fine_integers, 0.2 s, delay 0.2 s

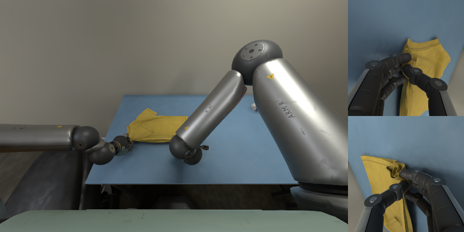R 445 -56 31, 62 1 -79, -79 0 -62, 0, tips 0 -4 143, 23 0 143, 0 13 148, -23 2 144. L 445 252 29, 62 1 -78, 78 0 62, 0, tips 0 3 142, 23 -1 143, 0 -13 148, -23 -3 144. Base. Head 0 49. Camera 133 2 602, 66 0 -75, 0 -100 0
44513,-5605,3104,-18373,18321,-6309,0,0,-370,14267,2303,-33,14289,0,1342,14774,-2303,173,14405,44538,25168,2898,18364,18417,6478,0,0,298,14232,2303,-55,14281,0,-1350,14792,-2303,-314,14409,0,0,0,17,8492

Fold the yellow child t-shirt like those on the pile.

44284,-5604,2868,-18378,18332,-6314,0,0,682,13725,2303,21,14283,0,-65,14267,-2303,48,14317,44299,25225,2773,18373,18407,6466,0,0,-791,13636,2303,-83,14319,0,22,14326,-2303,-116,14292,1,5,1,46,8503
